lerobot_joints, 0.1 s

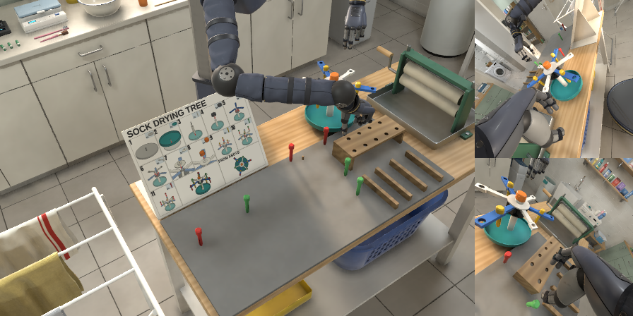R joints 33 50 -38 82 88 -66 -58, 533 -291 1044, 0 1 -100, 39 92 1, 53, tips 15 13 125, 24 80 125, 6 81 125, -10 40 66, -22 39 59. L joints 21 49 -38 115 74 -66 -38, 404 158 1062, 0 0 -100, -20 98 0, 35, tips 15 -22 124, 23 -72 125, 6 -72 125, -10 -40 66, -21 -39 60. Torso joints 936. Base. Camera 685 -1387 1984, -32 63 -71, 91 41 -5
{"right_j1.pos": 33.3, "right_j2.pos": 49.5, "right_j3.pos": -37.8, "right_j4.pos": 81.9, "right_j5.pos": 88.5, "right_j6.pos": -65.9, "right_j7.pos": -57.6, "right_grip.pos": 55, "right_thumb_x.pos": 15.2, "right_thumb_y.pos": 13.0, "right_thumb_z.pos": 124.7, "right_index_x.pos": 23.8, "right_index_y.pos": 80.5, "right_index_z.pos": 125.0, "right_middle_x.pos": 5.9, "right_middle_y.pos": 80.6, "right_middle_z.pos": 124.8, "right_ring_x.pos": -10.1, "right_ring_y.pos": 40.5, "right_ring_z.pos": 65.9, "right_little_x.pos": -21.6, "right_little_y.pos": 39.5, "right_little_z.pos": 59.5, "left_j1.pos": 21.0, "left_j2.pos": 49.5, "left_j3.pos": -38.5, "left_j4.pos": 115.3, "left_j5.pos": 73.7, "left_j6.pos": -66.3, "left_j7.pos": -38.1, "left_grip.pos": 37, "left_thumb_x.pos": 14.8, "left_thumb_y.pos": -21.7, "left_thumb_z.pos": 124.2, "left_index_x.pos": 23.4, "left_index_y.pos": -71.6, "left_index_z.pos": 125.4, "left_middle_x.pos": 5.8, "left_middle_y.pos": -72.0, "left_middle_z.pos": 125.3, "left_ring_x.pos": -9.8, "left_ring_y.pos": -40.0, "left_ring_z.pos": 65.8, "left_little_x.pos": -21.1, "left_little_y.pos": -38.8, "left_little_z.pos": 59.7, "t1.pos": 936.2, "forward.pos": 0.0, "left.pos": 0.0, "turn_left.pos": 0.0}

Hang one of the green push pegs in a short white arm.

{"right_j1.pos": 32.8, "right_j2.pos": 48.4, "right_j3.pos": -35.9, "right_j4.pos": 72.5, "right_j5.pos": 86.6, "right_j6.pos": -60.2, "right_j7.pos": -55.8, "right_grip.pos": 55, "right_thumb_x.pos": 15.3, "right_thumb_y.pos": 13.1, "right_thumb_z.pos": 124.7, "right_index_x.pos": 23.8, "right_index_y.pos": 80.5, "right_index_z.pos": 124.9, "right_middle_x.pos": 5.8, "right_middle_y.pos": 80.6, "right_middle_z.pos": 124.8, "right_ring_x.pos": -10.2, "right_ring_y.pos": 40.4, "right_ring_z.pos": 65.1, "right_little_x.pos": -21.4, "right_little_y.pos": 39.5, "right_little_z.pos": 59.6, "left_j1.pos": 21.1, "left_j2.pos": 49.5, "left_j3.pos": -38.5, "left_j4.pos": 115.3, "left_j5.pos": 73.6, "left_j6.pos": -66.4, "left_j7.pos": -38.1, "left_grip.pos": 37, "left_thumb_x.pos": 14.5, "left_thumb_y.pos": -21.4, "left_thumb_z.pos": 124.2, "left_index_x.pos": 23.4, "left_index_y.pos": -71.8, "left_index_z.pos": 125.4, "left_middle_x.pos": 5.8, "left_middle_y.pos": -72.0, "left_middle_z.pos": 125.3, "left_ring_x.pos": -9.8, "left_ring_y.pos": -40.0, "left_ring_z.pos": 65.6, "left_little_x.pos": -20.9, "left_little_y.pos": -38.7, "left_little_z.pos": 59.8, "t1.pos": 936.2, "forward.pos": 0.0, "left.pos": -0.1, "turn_left.pos": 0.0}
